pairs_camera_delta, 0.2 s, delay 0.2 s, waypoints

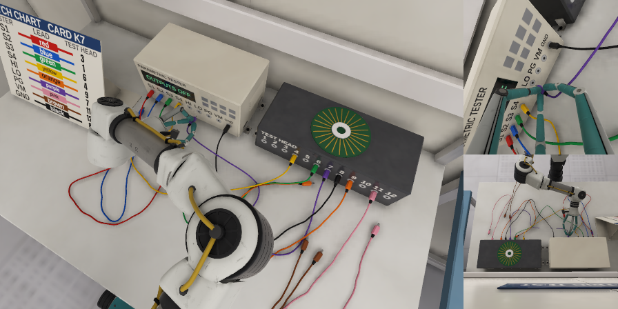R -127 -102 796, 47 -29 83, -36 80 48, 6, tips 0 -5 197, 12 5 199, -9 4 199. Base. Camera 724, 0 -45 -89

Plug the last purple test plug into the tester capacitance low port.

position x=+9 y=-14 z=+9 rotation rx=+0.1 ry=-0.1 rz=+0.0 grip=-6 thumb thumb_x=+0 thumb_y=+7 thumb_z=-3 index index_x=-15 index_y=-7 index_z=-6 middle middle_x=+15 middle_y=-8 middle_z=-6 | base forward=+0 left=+0 turn_left=+0.0
